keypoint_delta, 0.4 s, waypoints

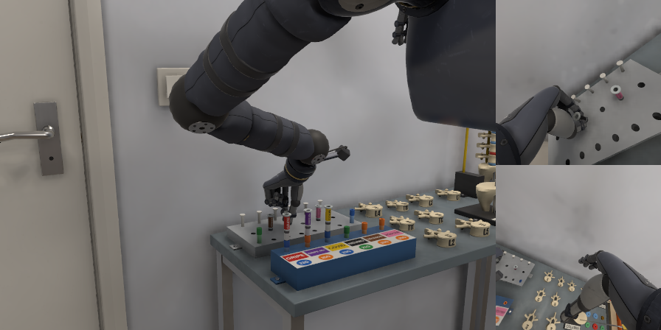R 375 -71 1022, 0 100 0, -31 0 95, 96, tips 15 -12 123, 21 106 124, 4 106 125, -13 107 122, -28 104 102. L 88 342 995, -3 100 5, 46 6 -89, 0, tips 15 -35 125, 17 -56 126, 6 -43 69, -10 -40 61, -21 -39 55. Camera 367, 0 21 98, 100 2 0

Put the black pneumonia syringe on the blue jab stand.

R500500500 L501475499t501491497i501509497m500500497r500499498l500499498
